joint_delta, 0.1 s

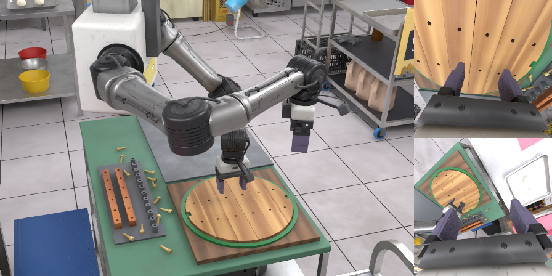R joints 97 55 -87 98 95 -98 44, 533 -320 1281, 0 0 -100, 0 -100 0, 94. L joints 47 3 -83 94 47 -96 19, 361 -102 960, 1 0 -100, -93 -38 -1, 64. Torso joints 595. Base. Camera 413 -1538 1982, -8 86 -51, 99 10 1

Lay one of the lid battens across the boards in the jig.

R500500500501500500501500 L499500500501500500500500 B499502494
